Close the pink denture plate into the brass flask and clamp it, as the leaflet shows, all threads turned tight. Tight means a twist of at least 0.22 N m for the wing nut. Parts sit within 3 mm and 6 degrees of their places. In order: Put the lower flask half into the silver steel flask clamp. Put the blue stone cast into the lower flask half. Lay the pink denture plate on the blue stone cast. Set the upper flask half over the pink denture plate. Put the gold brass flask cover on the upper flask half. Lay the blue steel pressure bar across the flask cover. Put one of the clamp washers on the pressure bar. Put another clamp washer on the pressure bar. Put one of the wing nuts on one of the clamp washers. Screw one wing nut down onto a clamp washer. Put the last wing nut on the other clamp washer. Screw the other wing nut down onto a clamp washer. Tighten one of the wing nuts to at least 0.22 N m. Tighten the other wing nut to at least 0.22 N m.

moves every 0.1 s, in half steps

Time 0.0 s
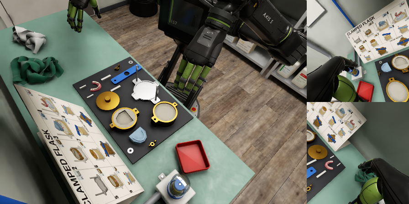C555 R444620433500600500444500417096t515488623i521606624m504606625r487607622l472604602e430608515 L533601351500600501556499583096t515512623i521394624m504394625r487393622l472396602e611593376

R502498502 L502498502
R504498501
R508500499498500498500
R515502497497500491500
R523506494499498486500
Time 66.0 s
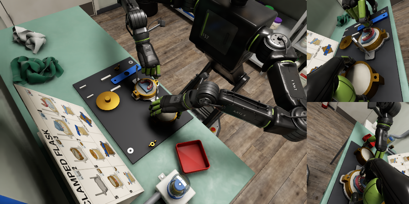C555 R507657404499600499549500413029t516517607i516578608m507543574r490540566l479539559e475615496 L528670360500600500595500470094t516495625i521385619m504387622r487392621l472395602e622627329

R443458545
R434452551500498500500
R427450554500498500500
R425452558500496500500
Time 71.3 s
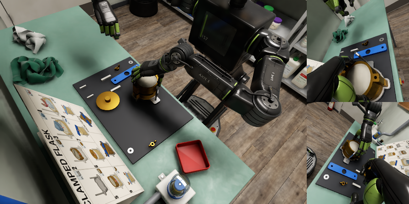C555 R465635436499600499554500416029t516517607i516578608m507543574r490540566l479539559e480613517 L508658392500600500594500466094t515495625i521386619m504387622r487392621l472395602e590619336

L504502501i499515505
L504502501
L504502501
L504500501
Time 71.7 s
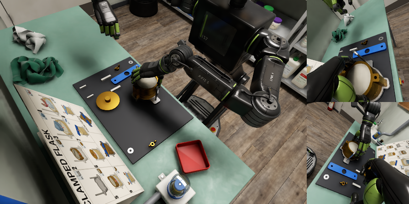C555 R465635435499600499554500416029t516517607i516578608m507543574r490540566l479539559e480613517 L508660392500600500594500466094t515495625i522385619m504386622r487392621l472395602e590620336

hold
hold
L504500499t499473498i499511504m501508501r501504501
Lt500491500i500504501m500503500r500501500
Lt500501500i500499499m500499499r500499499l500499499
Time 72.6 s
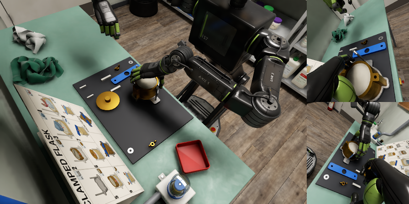C555 R465635436499600499554500416029t516517607i516578608m507543574r490540566l479539559e480613517 L508661392500600500594500466096t515507623i522374611m504377614r487382614l472387596e591621336

Lt500528490i499492493m500490492
Lt499516492m500495496r500492493
Lt500505496r500495496
Lt499499499r500499500l500501502
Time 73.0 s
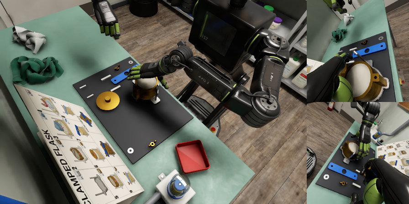C555 R465635436499600499554500416029t516517607i516578608m507543574r490540566l479539559e480613517 L508661392500600500594500466096t515528614i521370607m504370608r488370605l470376584e590621336

Lt500498500m500500501r500504504l501504505
Li500502501m500504503r500508507l502505506
Li500505504m500507506r500508506l502505506
Li500507506m500509507
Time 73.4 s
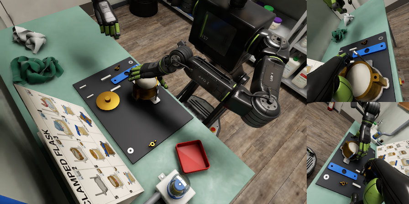C555 R465635436499600499554500416029t516517607i516578608m507543574r490540566l479539559e480613517 L508661392500600500594500466096t515527614i521372608m504373611r488377611l471381590e590621336

Li500508507
Li500506505
hold
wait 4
L502496500
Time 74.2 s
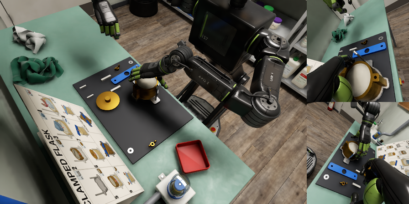C555 R465635436499600499554500416029t516517607i516578608m507543574r490540566l479539559e480613517 L508661392500600500594500466096t515526614i521380615m504379616r488379612l472383592e590621336

L502484500500496500500
L498470498500490500500
L487468494500476500500
L475474490498460500500
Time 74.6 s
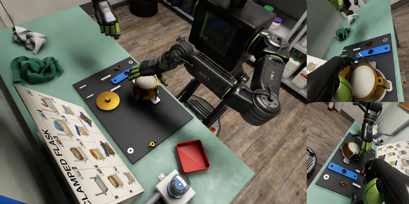C555 R465635435499600499554500416029t516517607i516578608m507543574r490540566l479539559e480613517 L506656391500600500597500475096t515526614i521380615m504379616r488379612l472383592e589618337

L471482491498448500500
L469486490500448502500
L477490492500458502500e472476519
L487492494498472500500e479484515
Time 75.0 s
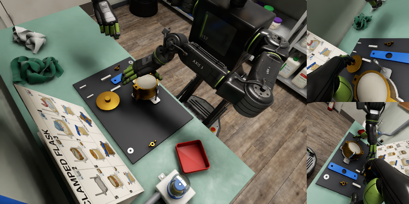C555 R465635436499600499554500416029t516517607i516578608m507543574r490540566l479539559e480612517 L500653389500600500599500511096t515526614i521380615m504379616r488379612l472383592e582613341

L495494495500484500500e488492508
hold
hold
hold
Lt500500501i500501501
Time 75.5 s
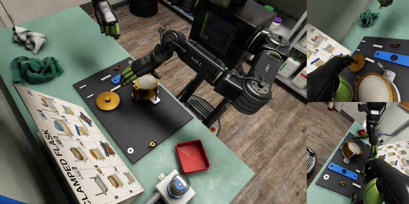C555 R465635435499600499554500416029t516517607i516578608m507543574r490540566l479539559e480612517 L499653388500600500598500518096t515526614i521380615m504379616r488379612l472383592e581611342

Lt500497503i501504503m501502502r499509504l500502501
Lt500493506i502510507m501507505r499541504l501519511
Lt498488506i503511507m502511507r501574479l504558509
Lt502489505i502511506m502512507r503568454l507573481
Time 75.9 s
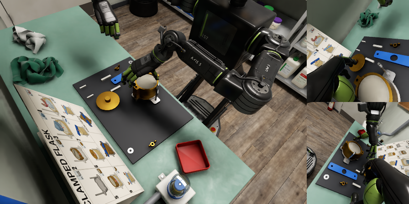C555 R465635436499600499554500416029t516517607i516578608m507543574r490540566l479539559e480612517 L499653388500600500598500518096t514517621i523390622m505388622r489440607l474423606e581611342

Lt501493503i501506503r502537455l505554459
Ll504522462
Lr501501490l501503483
hold
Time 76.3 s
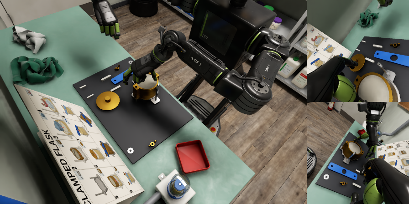C555 R465635436499600499554500416029t516517607i516578608m507543574r490540566l479539559e480612517 L499653388500600499598500518096t515513623i524394624m506394625r490460569l479461564e581611342

L494498497t500488501i500512501m500512500l500500496
L477498492500494500500
L456500484500488500500t500486501i500513500m500512500
L437502477500484502500i500511500m500512500
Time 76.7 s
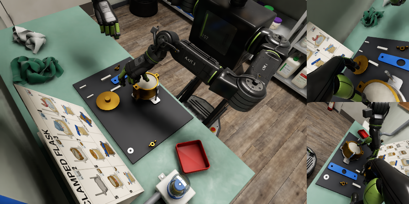C555 R465635436499600499554500416029t516517607i516578608m507543574r490540566l479539559e480612517 L493653386501600500597499522081t515502624i524407625m506405625r490460567l479461560e578612345

L420506469500480502500i500512500m500512500
L411510466500478500500i500512500m500512500
L412516468500478500500t499498498i500505500m500510500
L422524472498480502500t499491499i500505500m500505500
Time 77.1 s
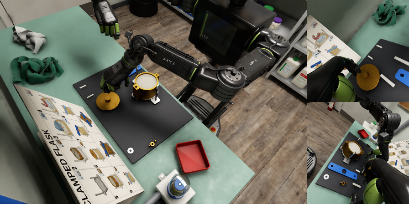C555 R465635436499600499554500416029t516517607i516578608m507543574r490540566l479539559e480612517 L472656379501600500592499539059t515495624i524420625m506421625r490460567l479461560e566614355

L443530478497486504500t500489500i500503500m500504500
L466528486499492504500t500499500i500501500m500501500
L485518491t501493500i500506500m500506499r500499498l500499499e487508516
L496508497500498502500t500496500i500501500m500501500r500500499e494496509
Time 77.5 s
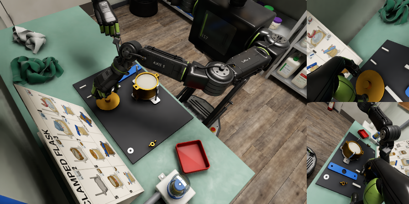C555 R465635435499600499554500416029t516517607i516578608m507543574r490540566l479539559e480612517 L465662376501600499590500544047t515487624i524425625m506425625r490460566l479461560e560617362

L502500500e499498504
Lt500498500r500500501
hold
Lt500499500
hold
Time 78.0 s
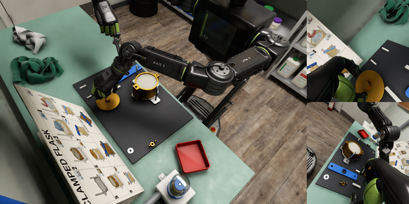C555 R465635436499600499554500416029t516517607i516578608m507543574r490540566l479539559e480612517 L465662376500600499590500544044t515483624i524424625m506424625r490460566l478460559e560616362

L502506498
L502522498500498500500
L502534498
L504536499
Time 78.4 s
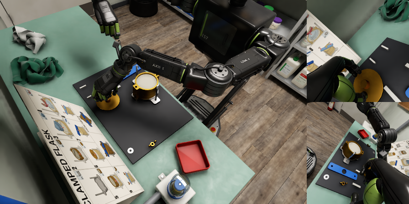C555 R465635436499600499554500416029t516517607i516578608m507543574r490540566l479539559e480612517 L464667376500600499589500545044t515483624i524424625m506424625r490460566l478460559e560619362

L504528499502500500500
L504518501
L502508500500500500500
hold
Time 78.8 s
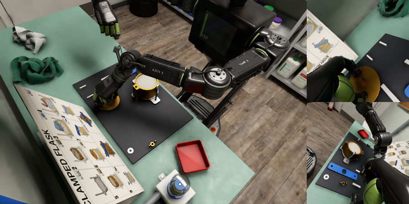C555 R465635435499600499554500416029t516517607i516578608m507543574r490540566l479539559e480612517 L464672376500600500589500545044t515483624i524424625m506424625r490460566l478460559e560622362

Lm500499500
hold
Lt500488500i500512500m500512500
hold
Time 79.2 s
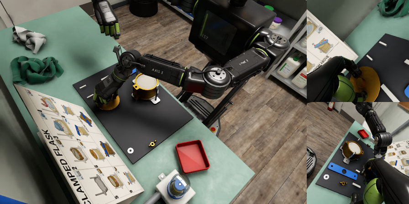C555 R465635436499600499554500416029t516517607i516578608m507543574r490540566l479539559e480612517 L464671376500600500589500545034t515478625i524429626m506429626r490460566l478460559e560622362

Lt500488500i500513500m500512500
Lt500489500
Lt500496500i500506500m500505500
Lt500500499i500502500m500502500
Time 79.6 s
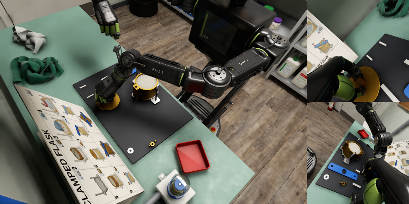C555 R465635436499600499554500416029t516517607i516578608m507543574r490540566l479539559e480612517 L465671376501600500589500545018t515471625i524437626m506438626r490460566l478460559e560622363

Lt501489496i499507498m500506498r500500499
Lt502477491i498512495m499510495r500500497l500500497
Lt503471489i497514494m499511494l501500497
Lr500500497
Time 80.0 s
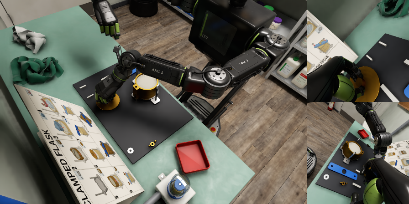C555 R465635436499600499554500416029t516517607i516578608m507543574r490540566l479539559e480612517 L464672376500600500589500545015t515469624i524439625m506440625r490460563l479460557e560622362

L504498499t503471489i497515495m500512495r500500497l501499498
Lt504471488m500513494l500500498
Lr500500497l500500498
Lt503473489m500512494r500500497l500500498
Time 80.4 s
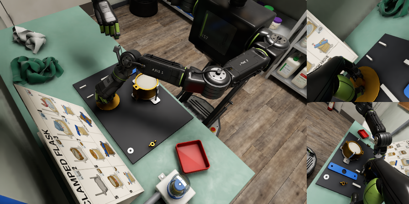C555 R465635436499600499554500416029t516517607i516578608m507543574r490540566l479539559e480612517 L464672376500600500589500545015t515469624i523439625m506440625r490460561l479460555e560622362

Lt503474490i498514495m500511495l500499498
L504490499t503476491i498513495r500499497l500499498
L504476499t502477492m499510496l500499498
L508456503t502478492
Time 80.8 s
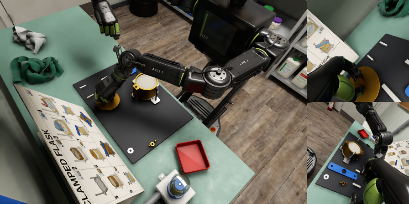C555 R464636435499600499554500416029t516517607i516578608m507543574r490540566l479539559e480612517 L465670375501600500589499545015t515469624i524439626m506439625r491459557l478459552e560621362

L519442509t502479493i498512496r499499499l500499499
L534430514m499509496
L548420517r499499499e518456479
L563424523502500500500t502480493m500509496r500498499e530454471
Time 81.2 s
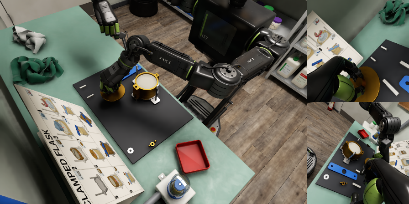C555 R465635436499600499554500416029t516517607i516578608m507543574r490540566l479539559e480612517 L472655379500600500589500545015t515469624i524439626m505440625r490458556l478458551e564614358

L580440531e535468466
L591458535502500498500e539474464
L597474538502500498500e539480466
L597488538e536488470
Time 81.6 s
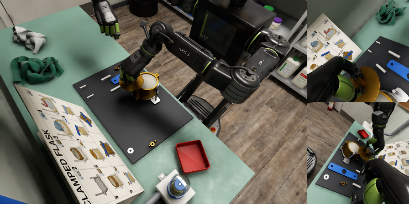C555 R465635435499600499554500416029t516517607i516578608m507543574r490540566l479539559e480612517 L492649387500600501589499545015t515469624i524439626m506439625r490457556l478458551e573608350

L589488536502500498500e531492475
L570496527e521498483
L544506516502500498500e512504490
L521510508e505506495
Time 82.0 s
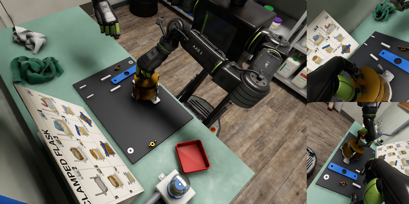C555 R465635436499600499554500416029t516517607i516578608m507543574r490540566l479539559e480612517 L504650392501600502589498545015t515469624i524439626m506439625r490457556l478458551e578607345

L509504504e500506498
Le498500502
hold
hold
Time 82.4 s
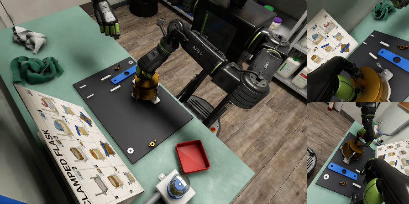C555 R465635435499600499554500416029t516517607i516578608m507543574r490540566l479539559e480612517 L505650392501600502589498545015t515469624i524439626m506439625r490457556l478458551e578608345

hold
hold
L502496500500500502500
L504498501499500504500t503481494
L506500501497500506500
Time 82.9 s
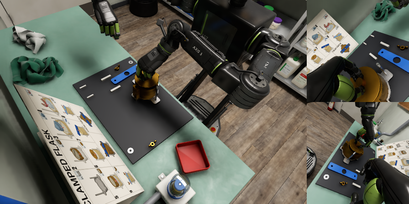C555 R465635436499600499554500416029t516517607i516578608m507543574r490540566l479539559e480612517 L505651392500600502589499545015t515469624i524439626m506439625r490457556l478458551e578608345

L506502501
L504502501
L502500500
L502498500500500502500
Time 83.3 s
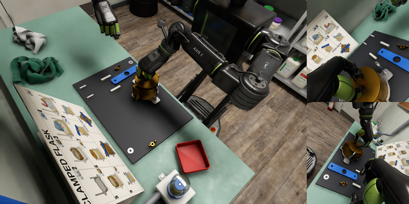C555 R465635436499600499554500416029t516517607i516578608m507543574r490540566l479539559e480612517 L505652392499600501589501545015t515470624i524439626m506440625r490457556l478458551e578609345

L504498499
L504500499
L504500501
L504498501
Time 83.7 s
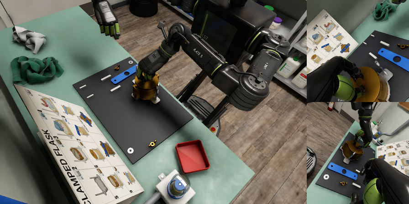C555 R465635435499600499554500416029t516517607i516578608m507543574r490540566l479539559e480612517 L505653392498600500589502545015t515470624i524439626m506440625r490457556l478458551e579610344

L504498501
L502498500
hold
hold
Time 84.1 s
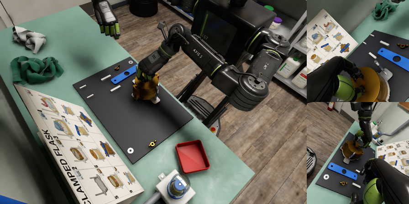C555 R465635435499600499554500416029t516517607i516578608m507543574r490540566l479539559e480612517 L505654392498600500589502545015t515470624i524439626m506440625r490457556l478458551e578610344

hold
L504498501t501490497i499506498m500504498
Lt499500500i500501500m500501500
Lt500502500i500498500m500498500
Lt500504500i500496500m500496500
Lt500510500i500489500m500488500r500501502l500501501
Lt500509500i499489500m500488500r500504503l501502505
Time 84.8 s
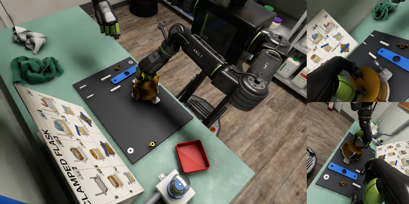C555 R465635436499600499554500416029t516517607i516578608m507543574r490540566l479539559e480612517 L505654392498600501589502545030t515477624i525431626m506431626r490458557l478459552e578610344

Lt500505500i499494500m500493500r500501505l500501503
Lr500501503l501501506
Lt500499500r500499505l500501504
hold
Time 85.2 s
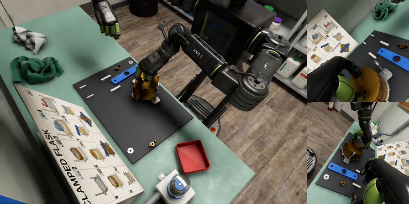C555 R465635436499600499554500416029t516517607i516578608m507543574r490540566l479539559e480612517 L505654392498600501589502545037t515479624i524427626m506427626r490459562l478460558e578610344

R507502495 L502492498l500500502
R515512486 L501480494r500500502l501500501
R523524474 L500472480
R533536463502502500500 L497472459500502500500
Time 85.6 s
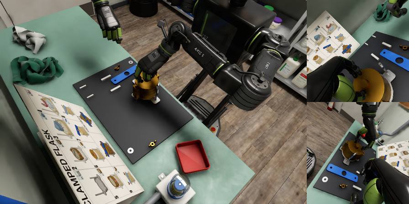C555 R467638433499600499554500416029t516517607i516578608m507543574r490540566l479539559e479613516 L504651391498600501589502545037t515479624i524428626m506427626r490459565l479461559e579609344

R541548454 L491474435500504498500r500501501
R546554447 L488474419500504498500
R546554447 L488472410500504500500e536494480
R543550453e492510474 L486470406498506500500e534496482
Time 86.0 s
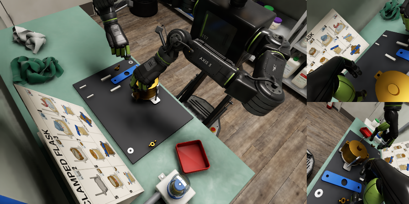C555 R477652420499600500553501415029t516517607i516578608m507543574r490540566l479539559e478617511 L501645371499600501591500542037t515479624i524428626m506427626r490460566l479461559e587608339

R532540467 L486472406498506500500e527496487
R520530479 L486474406500504500500
R512520492 L486478406500504500500
R505506497 L484482406500506500500
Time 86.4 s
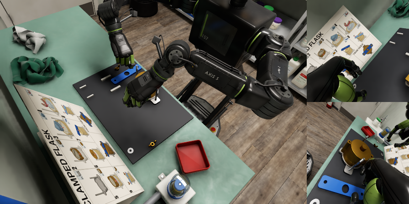C555 R480658416499600500553501415029t516517607i516578608m507543574r490540566l479539559e477618508 L497640351500600501593500538037t515479624i524428626m506427626r490460566l479461559e592608337

L485486404498506500500
L485486404498504500500
L488488410500504500500
L488488421500504500500
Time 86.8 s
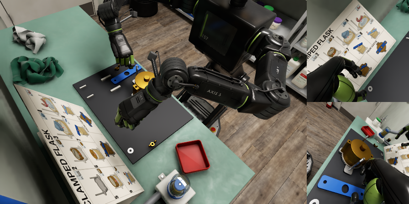C555 R480658416499600500553501415029t516517607i516578608m507543574r490540566l479539559e477618508 L494637330501600501594499534037t515479624i524428626m506427626r490460566l479461559e590609337

L491490437498504500500
L494492456
L499494473
L502496488
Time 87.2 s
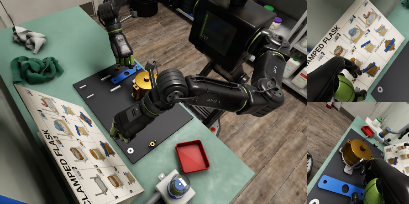C555 R480658416499600500553501415029t516517607i516578608m507543574r490540566l479539559e477618508 L492636321501600500594499533037t515479624i524428626m506427626r490460566l479461559e587609339

hold
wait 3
L502498502
L502498502500502500500
hold
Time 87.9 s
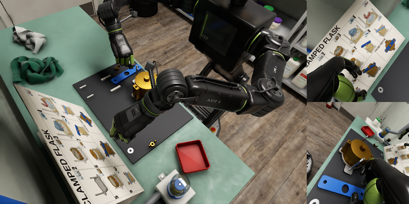C555 R480658416499600500553501415029t516517607i516578608m507543574r490540566l479539559e477618508 L492636321501600500594499533037t515479624i524428626m506427626r490460566l479461559e587609339

L502498500500500500500
hold
R504500501
R504514503500500498500
R504528503
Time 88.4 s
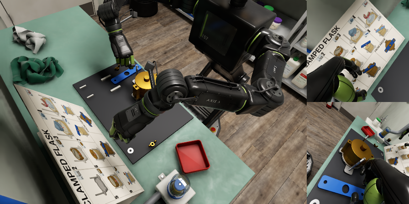C555 R480659416499600500553500415029t516517607i516578608m507543574r490540566l479539559e477619508 L492636321501600500595499533037t515479624i524428626m506427626r490460566l479461559e587609339

R502536502
R502536502
R504534503
R504532501
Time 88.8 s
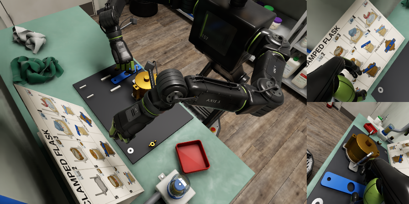C555 R480667417500600500553500415029t516517607i516578608m507543574r490540566l479539559e477622509 L492636321501600500595499533037t515479624i524428626m506427626r490460566l479461559e587609339

R502532500
R502532500e500506500 L504498501
R502530500
R502526500
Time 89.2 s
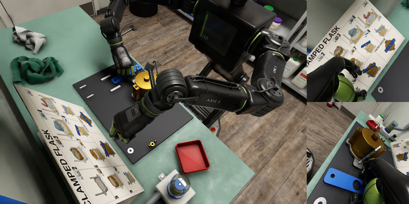C555 R480675417500600500553500415029t516517607i516578608m507543574r490540566l479539559e477624509 L492636321501600500595499533037t515479624i524428626m506427626r490460566l479461559e587609339

R502520500
R504512501
hold
hold
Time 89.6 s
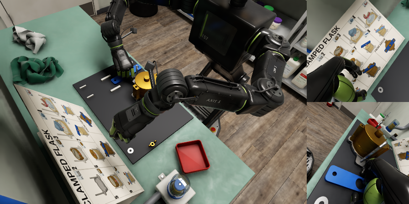C555 R480678417500600499553500415028t516517607i516577607m507543574r490540566l479539559e477626509 L492636322501600500595499533037t515479624i524428626m506427626r490460566l479461559e587609339

hold
Rt501512500i501488500
hold
Rt501511500i501488500
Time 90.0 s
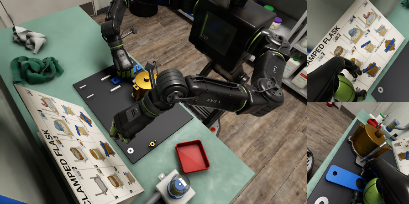C555 R481678417500600500553500415020t516522607i517570608m507543574r490540566l479539559e477626509 L492636321501600500595499533037t515479624i524428626m506427626r490460566l479461559e587609339

Rt500498499i500500499
R502502500t500502498i501497498m500500498r500500498l500500498
Rt500506497i501493496m500500497r500500497l501500497
Rm500500497
